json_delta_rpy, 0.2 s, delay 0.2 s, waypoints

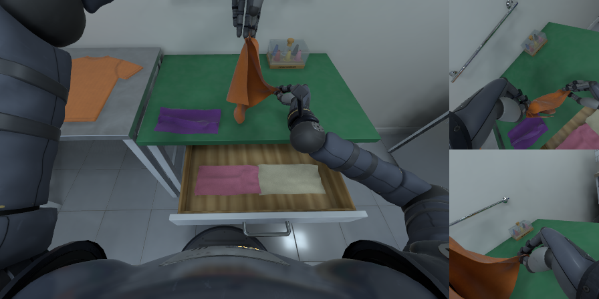R 565 -174 914, 79 47 -39, 57 -79 20, 0, tips 13 41 123, 21 49 125, 7 49 125, -13 47 122, -27 49 109. L 578 -63 1073, -19 4 -98, -96 20 19, 0, tips 19 -50 119, 22 -56 127, 5 -39 121, -12 -47 122, -28 -83 110. Base. Head 0 57. Camera 120 0 1264, 54 0 -84, 0 -100 0

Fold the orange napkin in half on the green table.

{"right": {"position": {"x": -6.5, "y": -23.1, "z": 18.7}, "rotation": {"roll": -8.9, "pitch": 7.3, "yaw": 8.4}, "thumb": {"thumb_x": 7.6, "thumb_y": 38.2, "thumb_z": -22.6}, "index": {"index_x": -3.0, "index_y": -23.2, "index_z": -11.7}, "middle": {"middle_x": -1.9, "middle_y": -12.0, "middle_z": -6.7}, "ring": {"ring_x": 0.0, "ring_y": -0.1, "ring_z": 0.0}, "little": {"little_x": -0.6, "little_y": 1.1, "little_z": -0.1}}, "left": {"position": {"x": -9.0, "y": 2.4, "z": -6.3}, "rotation": {"roll": 0.0, "pitch": -0.5, "yaw": 0.0}, "thumb": {"thumb_x": 2.2, "thumb_y": -23.4, "thumb_z": -15.2}, "index": {"index_x": -3.0, "index_y": 31.3, "index_z": -14.8}, "middle": {"middle_x": -0.1, "middle_y": 2.5, "middle_z": -2.2}, "ring": {"ring_x": 0.0, "ring_y": 0.1, "ring_z": 0.0}}, "base": {"forward": -0.2, "left": 0.0, "turn_left": 0.0}}
